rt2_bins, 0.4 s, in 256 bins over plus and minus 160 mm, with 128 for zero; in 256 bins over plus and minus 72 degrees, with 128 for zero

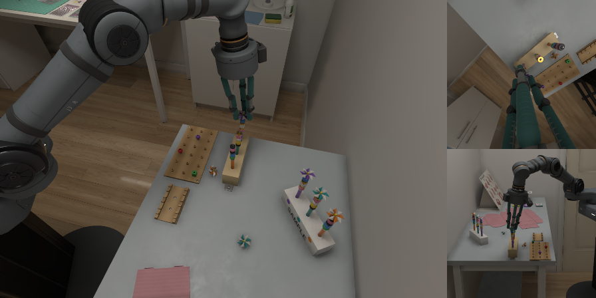R 690 141 161, 15 -7 -99, -37 -93 1, 29. Base. Camera 536 -385 647, 12 63 -77, 99 -17 1

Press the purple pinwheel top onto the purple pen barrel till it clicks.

0 128 129 127 127 126 127 167 128 128 128
